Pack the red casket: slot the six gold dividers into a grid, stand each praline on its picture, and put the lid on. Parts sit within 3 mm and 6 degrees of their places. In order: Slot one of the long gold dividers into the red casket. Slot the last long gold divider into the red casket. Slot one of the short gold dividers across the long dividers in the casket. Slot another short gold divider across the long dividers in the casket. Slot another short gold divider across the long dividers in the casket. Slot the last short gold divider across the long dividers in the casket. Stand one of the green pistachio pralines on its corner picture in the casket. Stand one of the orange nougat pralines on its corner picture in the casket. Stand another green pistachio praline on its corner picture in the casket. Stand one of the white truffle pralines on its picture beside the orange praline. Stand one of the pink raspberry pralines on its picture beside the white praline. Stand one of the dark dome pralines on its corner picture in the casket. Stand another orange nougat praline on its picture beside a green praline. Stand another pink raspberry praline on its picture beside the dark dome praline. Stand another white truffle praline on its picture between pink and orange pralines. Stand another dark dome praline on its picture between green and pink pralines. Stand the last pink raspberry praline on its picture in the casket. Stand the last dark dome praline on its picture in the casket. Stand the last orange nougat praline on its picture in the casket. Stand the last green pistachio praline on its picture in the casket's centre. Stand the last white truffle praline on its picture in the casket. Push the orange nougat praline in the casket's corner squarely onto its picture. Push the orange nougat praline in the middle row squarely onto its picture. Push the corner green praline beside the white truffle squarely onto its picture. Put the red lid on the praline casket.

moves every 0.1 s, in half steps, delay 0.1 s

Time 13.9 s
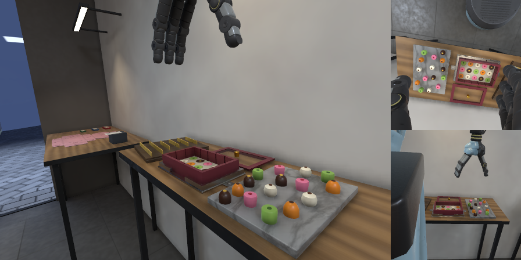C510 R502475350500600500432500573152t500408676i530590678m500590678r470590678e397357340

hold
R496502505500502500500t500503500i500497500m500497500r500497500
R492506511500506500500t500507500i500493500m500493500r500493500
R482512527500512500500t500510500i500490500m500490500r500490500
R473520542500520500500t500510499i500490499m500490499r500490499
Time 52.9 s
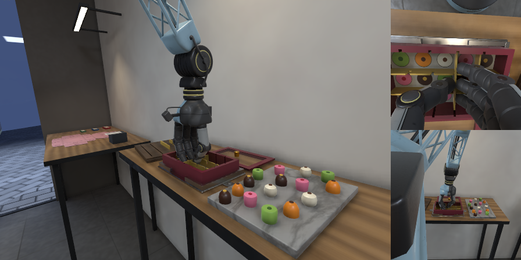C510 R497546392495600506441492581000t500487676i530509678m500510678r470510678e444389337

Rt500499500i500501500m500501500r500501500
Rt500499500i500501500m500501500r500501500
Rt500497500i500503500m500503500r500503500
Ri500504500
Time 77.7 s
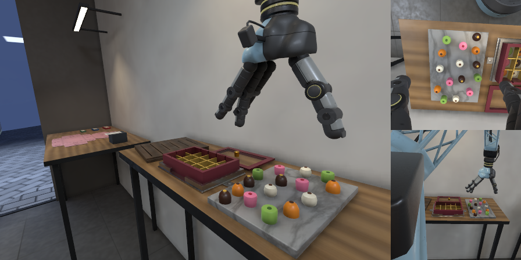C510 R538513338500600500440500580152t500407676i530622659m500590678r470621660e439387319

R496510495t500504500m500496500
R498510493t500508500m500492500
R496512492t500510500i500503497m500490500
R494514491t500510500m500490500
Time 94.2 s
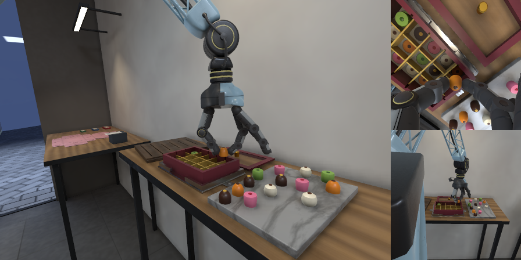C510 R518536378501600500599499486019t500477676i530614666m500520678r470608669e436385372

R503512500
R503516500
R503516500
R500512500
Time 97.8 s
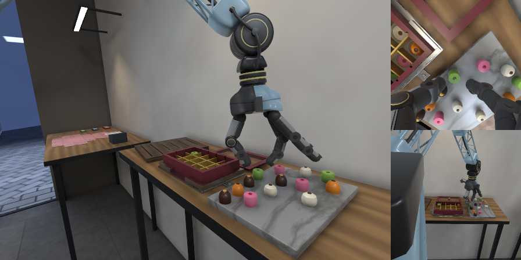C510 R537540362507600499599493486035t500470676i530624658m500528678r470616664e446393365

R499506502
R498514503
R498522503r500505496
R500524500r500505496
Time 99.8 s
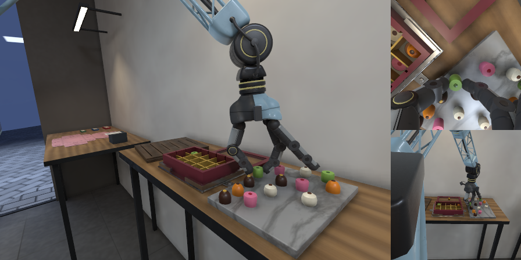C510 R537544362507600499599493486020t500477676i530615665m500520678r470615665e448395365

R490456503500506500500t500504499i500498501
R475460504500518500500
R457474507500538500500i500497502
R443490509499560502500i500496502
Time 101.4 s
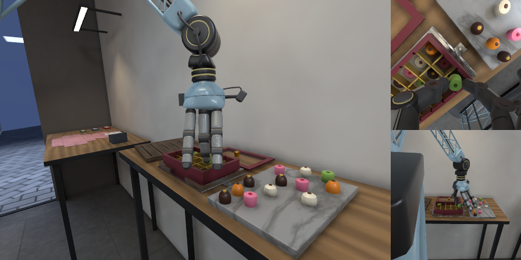C510 R505536367499600493486493401020t500476676i530609668m500520678r470615665e426385394

R490502503
R494502501
hold
hold
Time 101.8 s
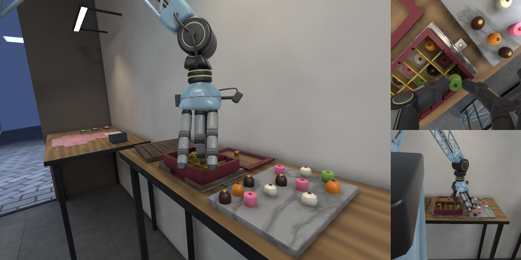C510 R503536367499600493486493401020t500476676i530609668m500520678r470615665e425384394

hold
R503506500
R504512498
R502516497
R501516498
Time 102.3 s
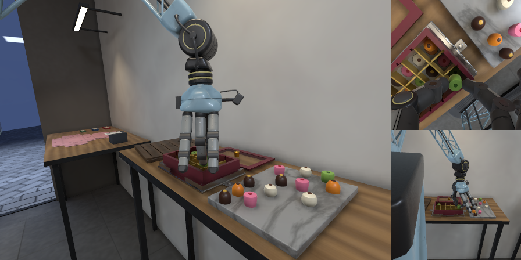C510 R504538367499600493486493401020t500476676i530609668m500520678r470615665e426385394

R500512500
Rt500503499m500496499
R500502500t500501500m500499500
Rt500499500m500501500r500501500
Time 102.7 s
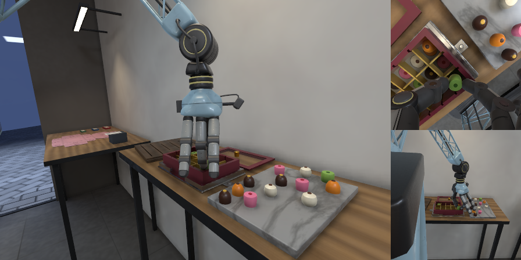C510 R504540367499600493486493401021t500476676i530609668m500520678r470615665e428386394

hold
Rt500499500m500501500
Rt500499500m500501500r500500501
Rt500497500m500503500r500501500
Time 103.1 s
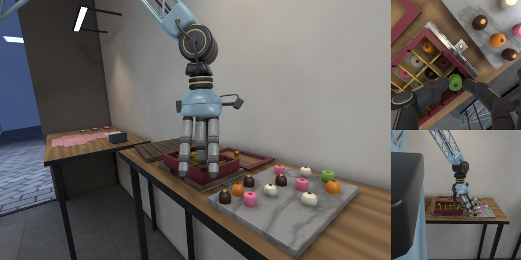C510 R504540367499600493486493401023t500475676i530609668m500521678r470615665e428386394

Rr500499501
Rm500504500
Rt500500499
Rt500501500
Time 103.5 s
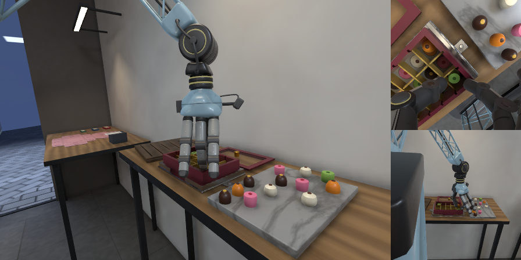C510 R504540367499600493486493401029t500472676i530609668m500524678r470615665e428386394

Rt500501500m500499500
Rm500499500
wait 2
R505488496t500497500i500504498m500503500r500503498
R513476490i500510494r500506495
R539476472500494500500i500511492r500506495
R562486454500486500500i500509493
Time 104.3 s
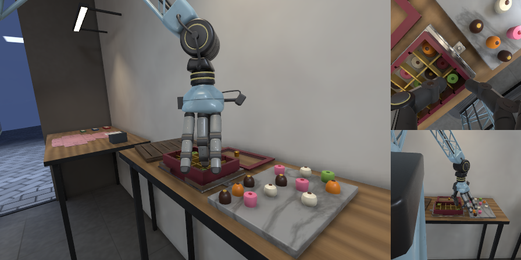C510 R506537366499600493486493401032t500471676i530616664m500527678r470617664e427386394

R581496439502470501500i500505496r500505496
R587498435503456500500r500505496
R587500431503444500500i500504496r500505496
R588500433503440500500r500504497
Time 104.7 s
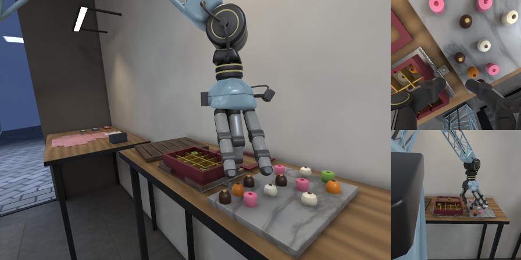C510 R522536354500600494510494401034t500470676i530622659m500527678r470621660e436389385

R588500433503440500500i500502498
R587500435503440500500
R581500439503444500500
R571502446503448500500
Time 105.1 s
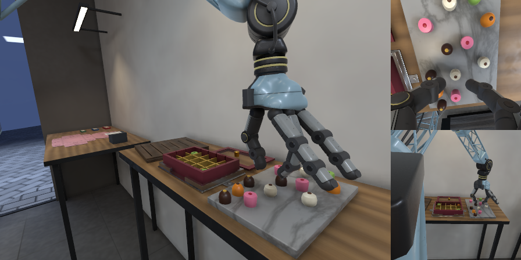C510 R540536340501600496551496414034t500470676i530624657m500527678r470624658e448396370

R557508458501462498500
R541514469501478498500
R526520482501490498500
R513516490
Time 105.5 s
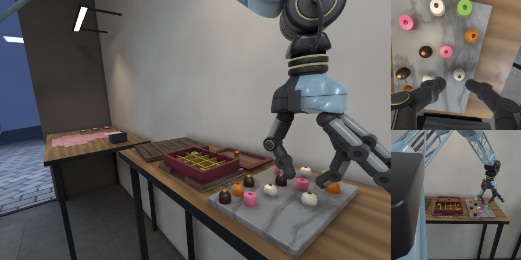C510 R550538332502600498570497428034t500470676i530625657m500527678r470624658e455403359

R504510498
hold
R500500500
hold
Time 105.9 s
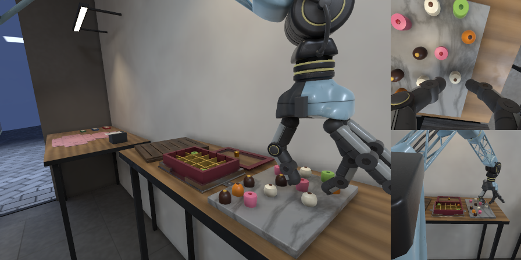C510 R552540332502600498570497429034t500470676i530625657m500527678r470624658e457406358

hold
R500506500
R497514500
R497522500
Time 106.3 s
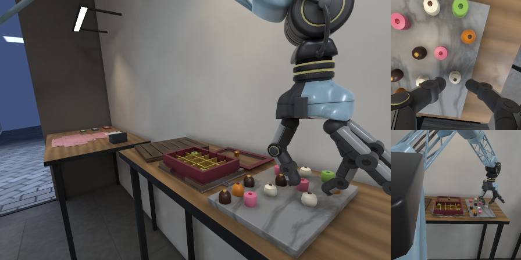C510 R551541331502600498570497429034t500470676i530625657m500527678r470624658e457406358

R497522500
R500520500
R500516500t500502500m500498500
R500510500t500505500m500495500
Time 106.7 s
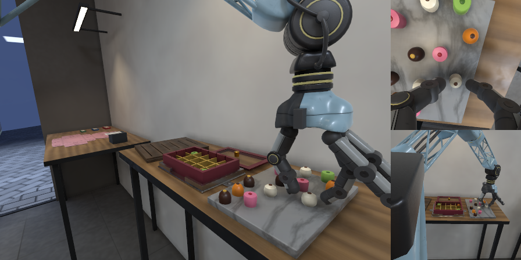C510 R551545331502600498570497429034t500470676i530625657m500527678r470624658e458408358

R500506500t500505500m500495500
Rt500505500m500495500
Rt500505500m500495500
Rt500505500m500495500
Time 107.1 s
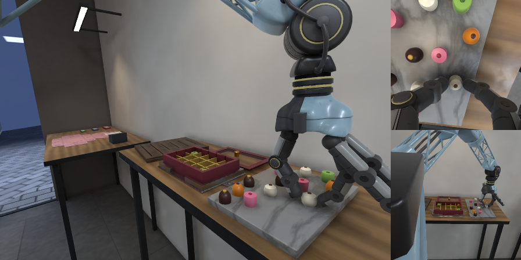C510 R551546331502600498570497429023t500476676i530625657m500522678r470624658e459409358

Rt500502500m500498500
Rt500503499i500498502m500495498r500500499
Rt500503498i500493506m500493497r500496503
Rt500505498m500492497r500495505
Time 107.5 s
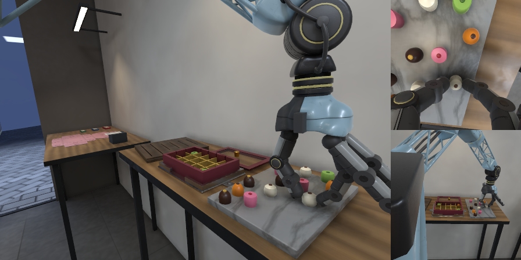C510 R551546331502600498570497429020t500477676i530624658m500520678r470622660e459409358

R497492500i500492506m500493498r500496503
R497476500i500492506
R493458510i500492506m500494499r500497502
R482446527t500504499i500493505r500495503
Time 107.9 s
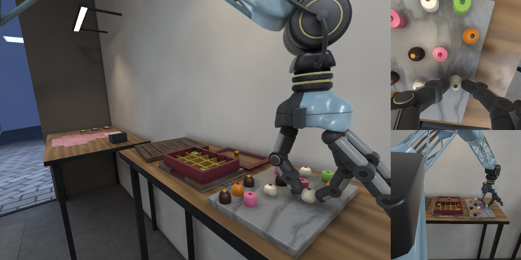C510 R551543331502600498570497429018t500478676i530614665m500519678r470616665e458407358

R464452551m500494498r500495503
R449472574i500498501r500495503
R439492587
R437500593
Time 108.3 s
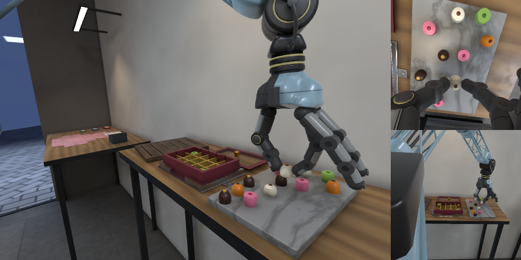C510 R543536343503600498570497429018t500478676i530608669m500519678r470610668e451398363

R434500591
R434500591
R437498590
R436500592
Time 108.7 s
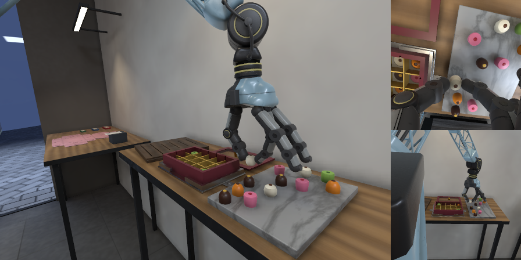C510 R530536361503600498570496429018t500478676i530609669m500519678r470609669e442391373

R439498587
R444500581499498502500
R454502568
R462508554
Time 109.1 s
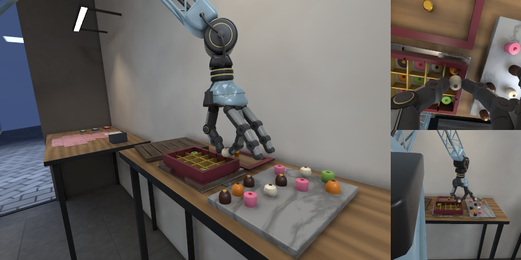C510 R518535379503600497571496429018t500478676i530609669m500519678r470609669e434386383

R472512537
R486514522
R493512512
hold
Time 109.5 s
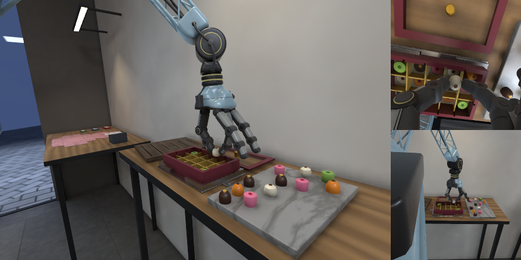C510 R514538385502600497571496429018t500478676i530609669m500519678r470609669e431385387

hold
hold
hold
R501506498
R501512498
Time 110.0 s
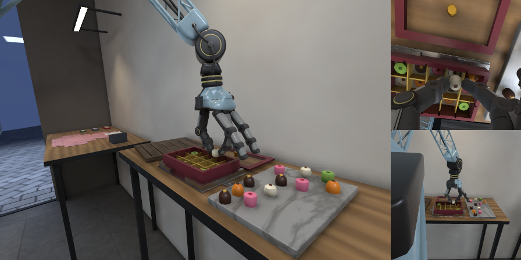C510 R513538386502600497571496429018t500478676i530609669m500519678r470609669e431386388

R501516498
R500516500
R500512500
Rt500503499m500496498
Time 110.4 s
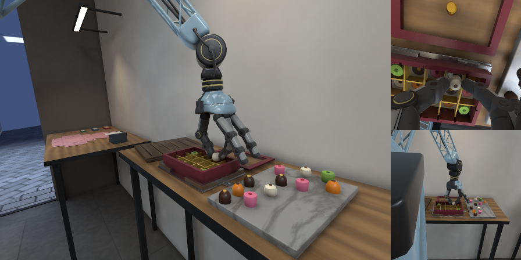C510 R514542386502600497571497429018t500478676i530609669m500519678r470609669e433387388

Rt500501500m500499500
R500500500t500499500m500501500
hold
Rt500499500
Rt500499500m500501500
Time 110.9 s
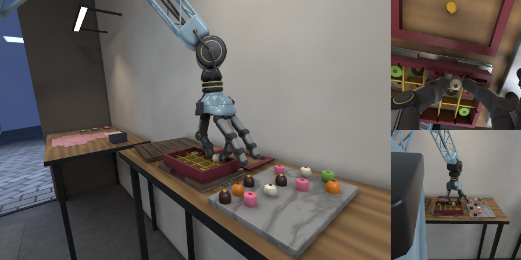C510 R514542386502600497571496429021t500477676i530609669m500521679r470609669e433388388

Rt500496500m500503500
Rm500503500
Rt500498500i500507496m500503500r500506496
Ri500511492r500511492
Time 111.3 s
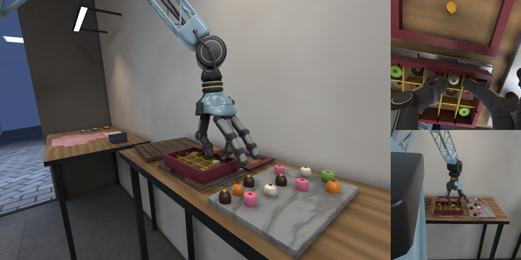C510 R514542386502600497571496429026t500474676i530609669m500523679r470609669e433388388

Ri500511491r500512491
Ri500505496r500509493
Ri500506495r500506495
Ri500505496
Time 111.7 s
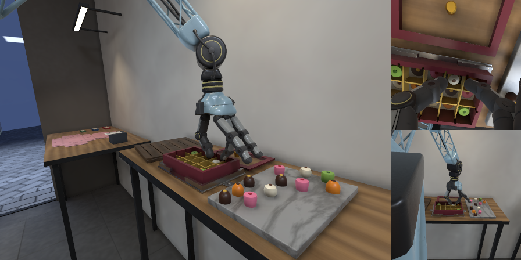C510 R514542386502600497571496429028t500473676i530617664m500525679r470621660e433388388

Ri500505496r500502498
Ri500505496
R500492500t500498500m500502500
R501478498t500497500
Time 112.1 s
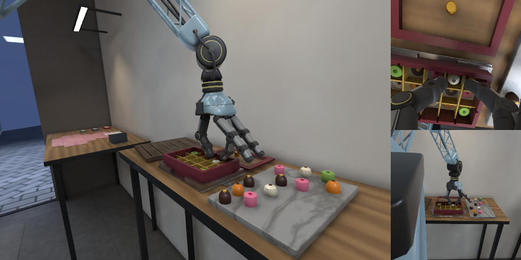C510 R514542386502600497571496429028t500473676i530622660m500525679r470624657e433388388

R516468485501496498500
R539470462500488500500i500501499m500501499
R561482439500472500500
R575492427502452501500
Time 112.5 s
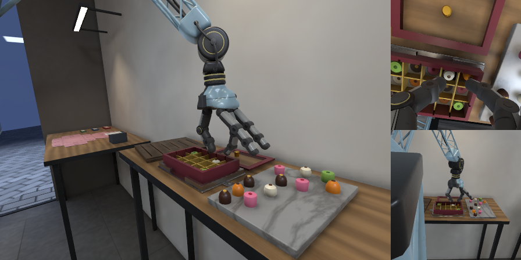C510 R517537383503600497573496432033t500470676i530624657m500526678r470624657e433386385

R579498422502436501500m500501500
R582498421500426500500
R581500423500424500500
R579500425501424498500
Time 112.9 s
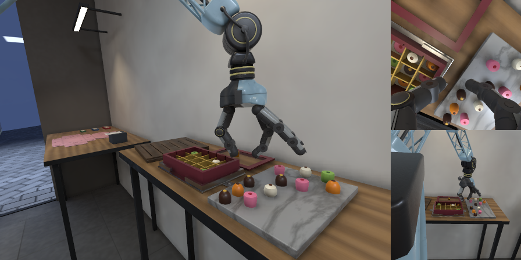C510 R533536367502600499594497467033t500470676i530625657m500527678r470624657e443391371

R575500427501426498500
R568500433501428498500
R558504446500442500500
R545512457500462500500
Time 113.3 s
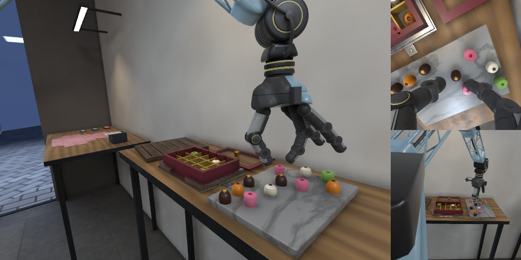C510 R548536353502600500598498519034t500470676i530625657m500527678r470624657e452398355

R530518470500480500500
R518520483
R508512493
R501508498
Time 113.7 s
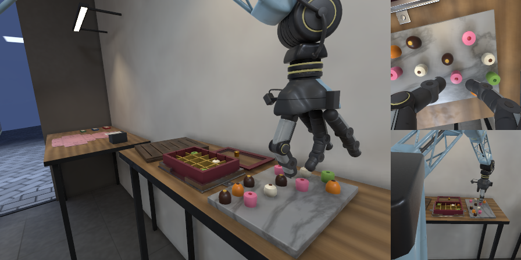C510 R555539346502600501593498537034t500470676i530625657m500527678r470624657e457405348

hold
hold
hold
R500506500
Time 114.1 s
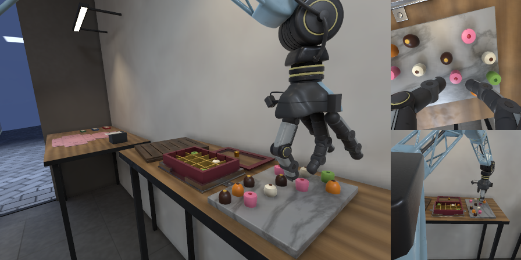C510 R555540345502600501593498537034t500470676i530625657m500527678r470624657e458406348

R500512500
R502522501
R502524501
R500522500
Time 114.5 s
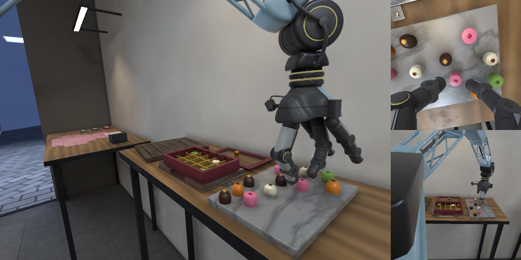C510 R556543345502600501593498537034t500470676i530625657m500527678r470624657e459407348

R498516499t500503499m500499500
R498510499t500506499m500496500
Rt500506500
Rm500496500
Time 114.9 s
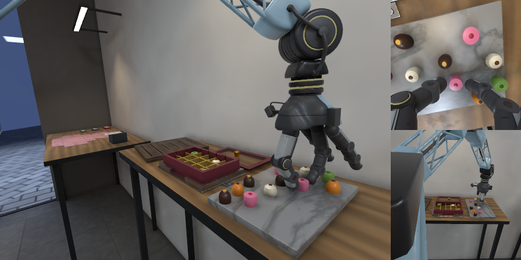C510 R556546345502600501593498537029t500473676i530625657m500525678r470624657e460409348

R499500502t500504500m500496500
Rt500505500m500496500
Rt500501500m500499500
Rt500503499i500496503m500495498r500497503
Ri500493506m500494498r500495505
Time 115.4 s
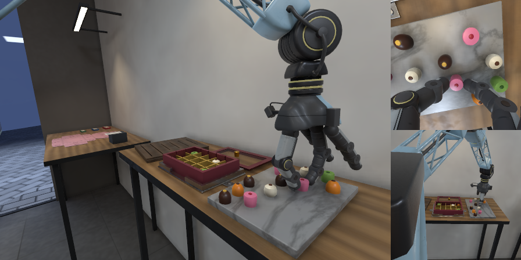C510 R555546346502600501593498537022t500477676i530625657m500523678r470624657e460409348

Rt500505498i500493506m500493498r500493506
R500492500i500492506r500492506
R500476500t500504499i500492506m500495499r500493505
R491458508500496500500i500493505r500493505
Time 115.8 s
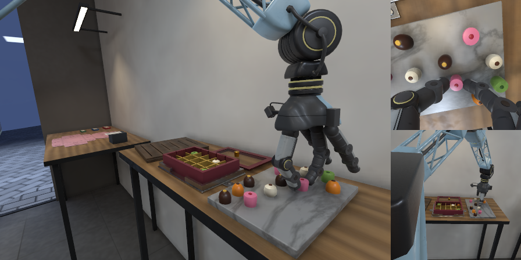C510 R555546346502600501593498537021t500478676i530617663m500522678r470617663e460409348

R476444522500490500500t500503499i500494504r500493505
R456448545500476500500
R436470565500454500500
R421492578500430500500
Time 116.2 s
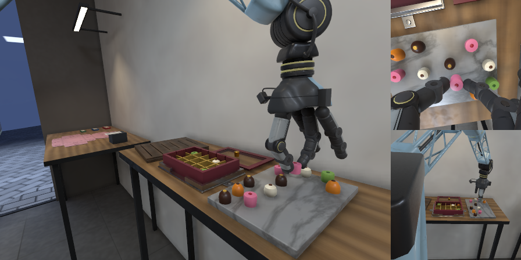C510 R551536350502600501590497544021t500478676i530609669m500522678r470609669e454401349

R419502581500414500500
R420500580500406500500
R420500580500404503500r500501499
R419500581500402503500
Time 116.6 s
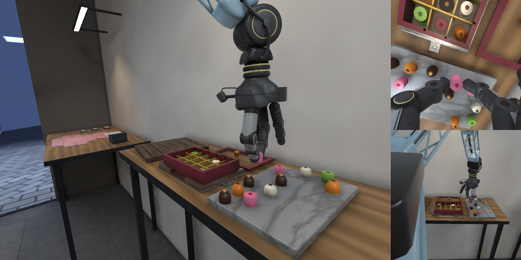C510 R535536366502600502552497585021t500478676i530609669m500522678r470608669e447391350

R420498580502404501500
R423498575502408501500
R430500570499414502500
R440504563499430502500
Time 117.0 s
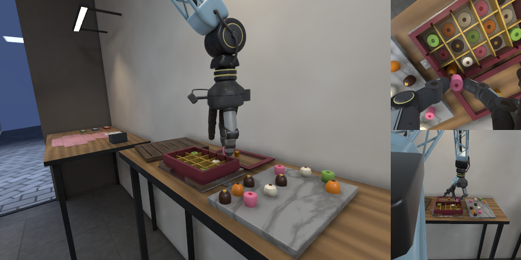C510 R519535382500600503487497599021t500478676i530609669m500522678r470609668e441386349

R451508551502454501500
R465510533502478501500
R478514519502492501500i500501499
R493512510
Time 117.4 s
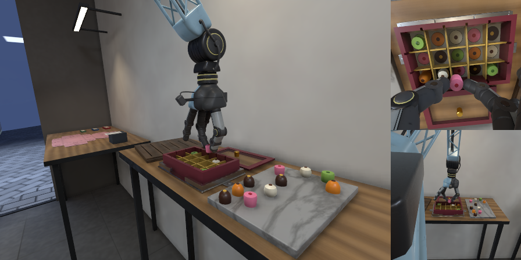C510 R508537393499600502452498588021t500478676i530609669m500522678r470609668e440384350

hold
hold
hold
hold
